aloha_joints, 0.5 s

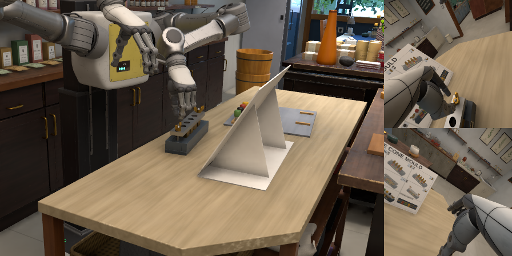R joints 92 103 -74 98 -81 67 -162, 561 -451 1144, 0 0 -100, 100 0 0, 104, tips 9 -10 133, 25 112 135, 6 113 135, -11 113 131. L joints 101 18 -89 109 56 -70 95, 531 -220 962, 0 0 -100, -89 47 0, 9, tips 16 -32 134, 17 -69 135, 7 -47 80, -11 -44 71. Torso joints 651. Base. Camera 1300 -1254 1337, -54 78 -31, 81 58 4
[1.771, 0.316, -1.545, 1.900, 0.982, -1.224, 1.652, 0.09, 0.016, -0.032, 0.134, 0.017, -0.069, 0.135, 0.007, -0.047, 0.080, -0.011, -0.044, 0.071, 1.598, 1.797, -1.299, 1.713, -1.420, 1.170, -2.827, 1.00, 0.009, -0.010, 0.133, 0.025, 0.112, 0.135, 0.006, 0.113, 0.135, -0.011, 0.113, 0.131, 0.651, 0.000, 0.000, 0.000]

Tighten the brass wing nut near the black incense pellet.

[1.745, 0.270, -1.568, 1.858, 0.952, -1.256, 1.717, 0.09, 0.016, -0.032, 0.134, 0.017, -0.069, 0.135, 0.007, -0.047, 0.080, -0.011, -0.044, 0.072, 1.599, 1.796, -1.299, 1.714, -1.421, 1.171, -2.826, 1.00, 0.009, -0.010, 0.133, 0.025, 0.112, 0.135, 0.007, 0.113, 0.135, -0.011, 0.113, 0.131, 0.651, 0.000, 0.000, -0.001]
